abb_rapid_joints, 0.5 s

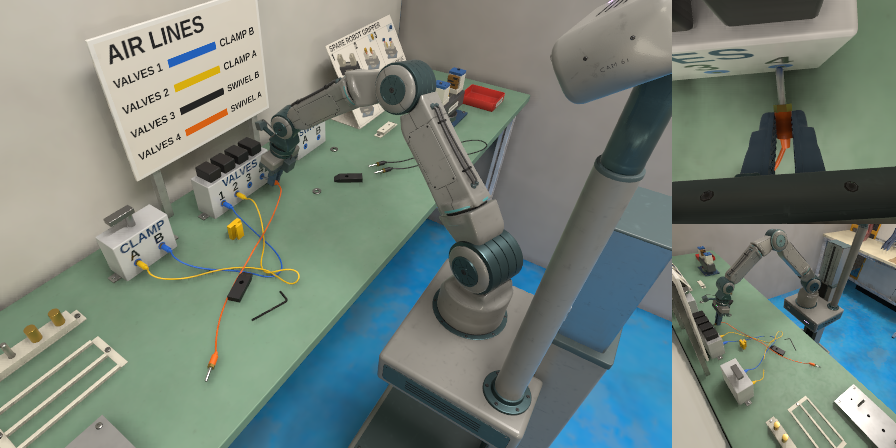R joints 21 40 20 88 -19 35 7, 701 -77 45, 34 -1 -94, -2 -100 1, 12. Torso joints 455. Base. Camera -53 691 810, 43 -61 -66, -82 -57 0
MoveAbsJ [20.7,39.7,19.8,87.8,-18.6,35.4,6.9], vmax, fine, tool0;
g_MoveTo 12.5;
Set_torso [454.9];
Set_base [0.0,0.0,0.0];

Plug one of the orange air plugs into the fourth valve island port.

MoveAbsJ [19.1,44.1,19.4,79.5,-18.6,39.2,6.2], vmax, fine, tool0;
g_MoveTo 0.0;
Set_base [-0.1,0.0,0.0];
